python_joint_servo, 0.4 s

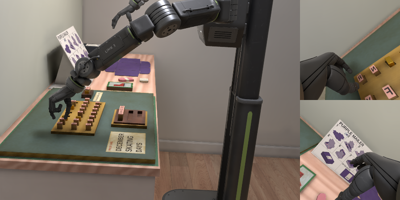R joints -15 133 -7 122 78 -22 59, 476 -352 1100, 0 0 -100, 100 0 0, 81, tips 13 -10 103, 18 89 104, 3 90 105, -11 90 102, -24 88 86. L joints 88 44 -135 58 94 -16 30, 638 414 877, 0 0 -100, -100 -10 0, 15, tips 13 -20 105, 12 -59 105, 6 -37 62, -8 -34 55, -18 -33 50. Torso joints 798. Base. Camera 359 1654 1343, -2 -95 -30, -100 0 6
right.servo_j([-0.256, 2.315, -0.115, 2.122, 1.359, -0.380, 1.034])
right.gripper.move(0.081)
right.move_thumb(0.013, -0.010, 0.103)
right.move_index(0.018, 0.089, 0.104)
right.move_middle(0.003, 0.090, 0.105)
right.move_ring(-0.011, 0.090, 0.102)
right.move_little(-0.024, 0.088, 0.086)
left.servo_j([1.530, 0.776, -2.349, 1.015, 1.646, -0.274, 0.529])
left.gripper.move(0.015)
left.move_thumb(0.013, -0.020, 0.105)
left.move_index(0.012, -0.059, 0.105)
left.move_middle(0.006, -0.037, 0.062)
left.move_ring(-0.008, -0.034, 0.055)
left.move_little(-0.018, -0.033, 0.050)
torso.move(0.798)
base.move(0.000, 0.000, 0.000)

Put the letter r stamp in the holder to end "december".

right.servo_j([-0.256, 2.316, -0.115, 2.121, 1.362, -0.379, 1.032])
left.servo_j([1.458, 0.746, -2.297, 0.964, 1.608, -0.268, 0.552])
left.move_middle(0.006, -0.037, 0.063)
left.move_ring(-0.009, -0.034, 0.054)
left.move_little(-0.017, -0.033, 0.050)
